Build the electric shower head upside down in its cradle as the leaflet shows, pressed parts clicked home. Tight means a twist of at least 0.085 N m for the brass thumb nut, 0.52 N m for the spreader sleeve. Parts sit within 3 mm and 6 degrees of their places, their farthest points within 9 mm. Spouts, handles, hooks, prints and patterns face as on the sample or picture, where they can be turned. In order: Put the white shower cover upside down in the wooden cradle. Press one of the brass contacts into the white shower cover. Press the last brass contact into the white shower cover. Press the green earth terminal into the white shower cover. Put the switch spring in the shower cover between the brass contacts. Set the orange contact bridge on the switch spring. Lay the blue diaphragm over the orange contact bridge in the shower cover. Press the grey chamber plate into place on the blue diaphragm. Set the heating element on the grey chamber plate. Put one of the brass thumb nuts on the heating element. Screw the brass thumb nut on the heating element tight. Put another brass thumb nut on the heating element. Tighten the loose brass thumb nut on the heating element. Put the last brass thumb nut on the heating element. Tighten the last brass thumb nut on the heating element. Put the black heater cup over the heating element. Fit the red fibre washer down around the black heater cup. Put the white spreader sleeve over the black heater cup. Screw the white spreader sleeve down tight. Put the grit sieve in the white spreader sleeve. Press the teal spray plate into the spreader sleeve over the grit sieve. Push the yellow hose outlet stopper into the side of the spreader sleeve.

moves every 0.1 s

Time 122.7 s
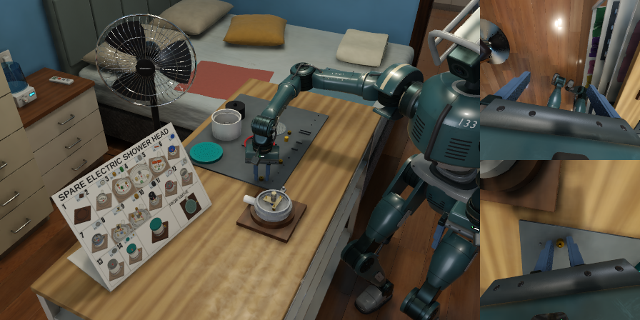C538 R523745542500600501400500507022e561681606 L629693410500600500423500564110e704639409

R500500500
hold
hold
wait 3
R500494500
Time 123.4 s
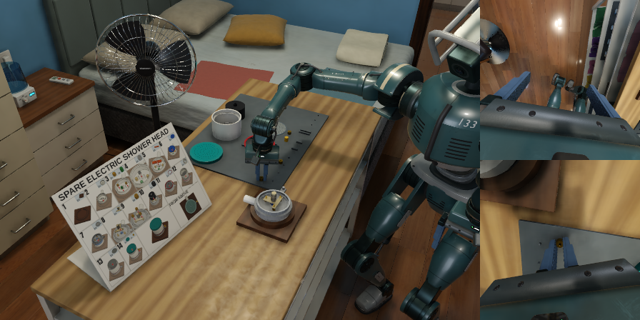C538 R523745542500600501400500507013e561681606 L629693410500600500423500564110e704639409

R500488499500499500500
R500481493500491500500
R501476486500480500500e494492490
R501475478500470500500e491493483
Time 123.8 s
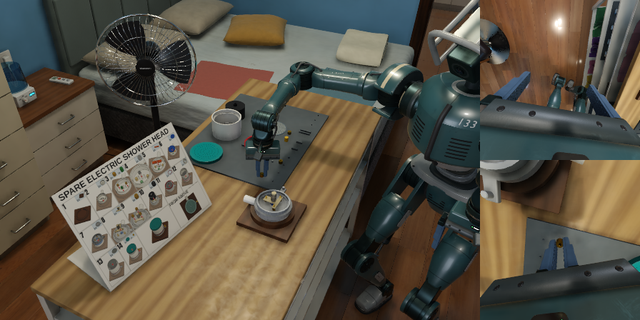C538 R523738539500600501400500493013e560679604 L629693410500600500423500564110e704639409

R501477473500463500500e490495479
R501481471500461499500e489495475
R501484472500462499500
R501487477500468500500
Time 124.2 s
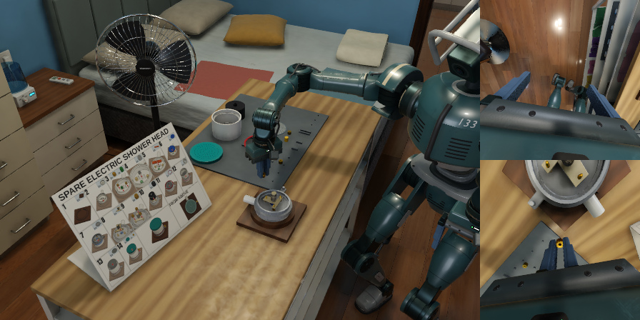C538 R524729527500600501418501442013e555677595 L629693410500600500423500564110e704639409

R501489481500473500500
R501491482500476500500
R501491481500475500500
R501489477500469500500
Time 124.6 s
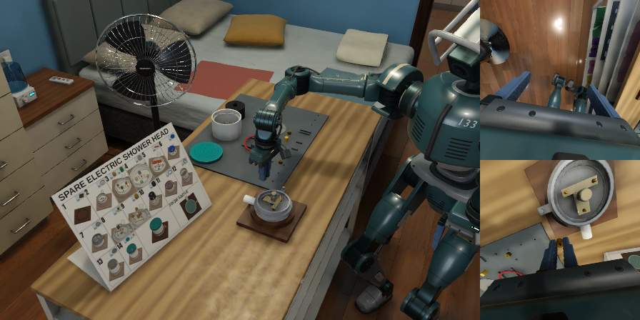C538 R524725519499600502446501416013e553676588 L629693410500600500423500564110e704639409

R501487473500463499500
R502488472500461499500
R502489473500463499500
R501493477500469500500
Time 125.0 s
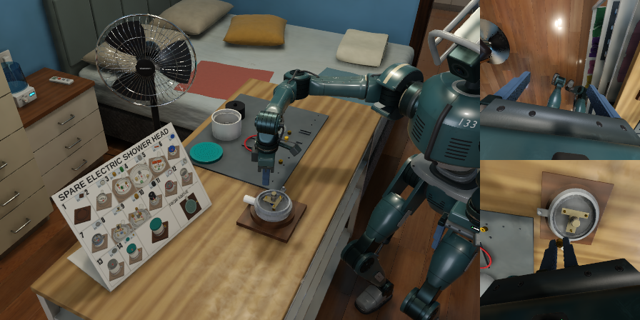C538 R525720508500600502497502400013e551674577 L629693410500600500423500564110e704639409

R501498481499475500500
R500508489499484500500
R500516496500493500500
R500517499500498500500
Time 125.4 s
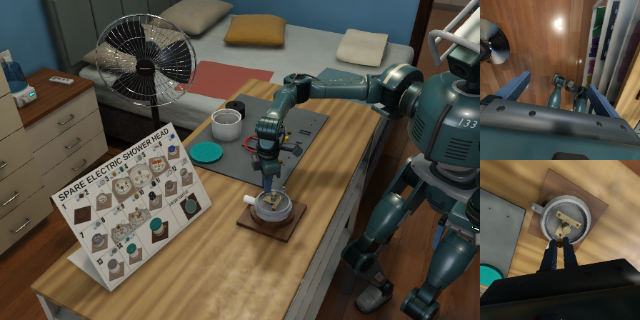C538 R525721503500600501522501402013e551675572 L629693410500600500423500564110e704639409

R500513500
R500506500
hold
hold
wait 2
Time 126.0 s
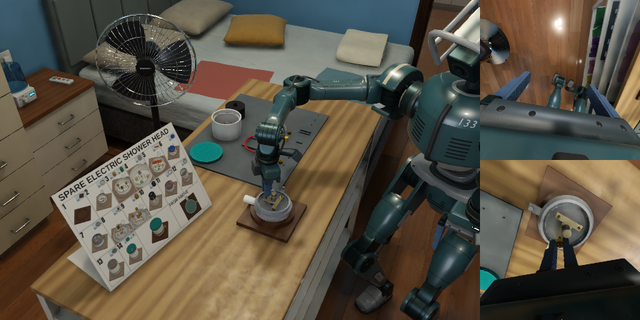C538 R525725503500600501523501403013e551676572 L629693410500600500423500564110e704639409

R500503500
R500506500
R500508500
R500508500
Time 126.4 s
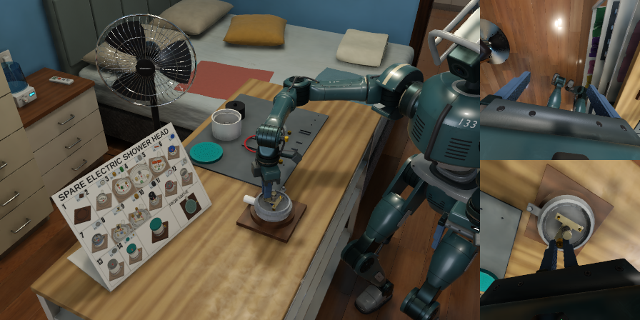C538 R525727503500600501523501403013e551677572 L629693410500600500423500564110e704639409

R500507500
R500506500
R500503500
hold
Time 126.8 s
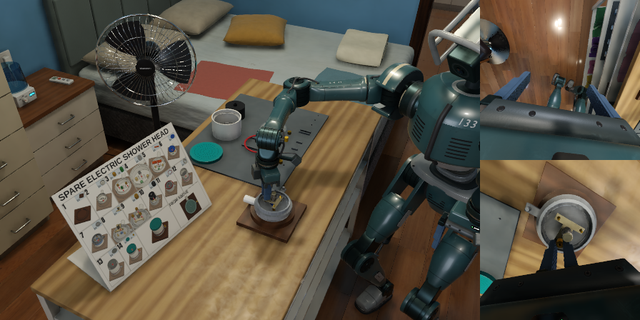C538 R525729503500600501523501403013e551678572 L629693410500600500423500564110e704639409

hold
R500502500500520500500e500497501
R500501500500541500500
R500501500500549500500
